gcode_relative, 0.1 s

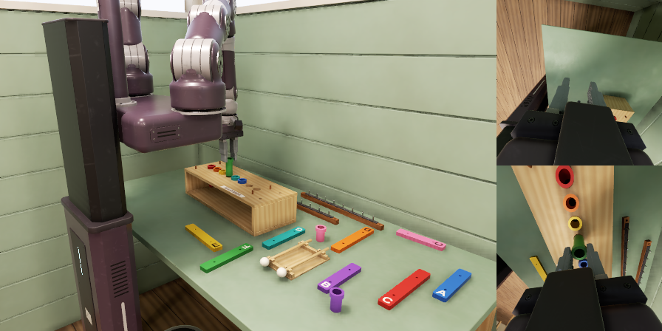R 337 63 935, 2 0 -100, 100 -7 2, 29. L 141 445 1015, 0 0 -100, 100 -6 0, 37. Base. Camera -427 -946 1298, 62 73 -30, 76 -65 0

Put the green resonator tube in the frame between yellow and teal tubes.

T1 G91 G1 X0.0 Y0.0 Z-1.7 A0.0 B0.0 C0.0 S18.8
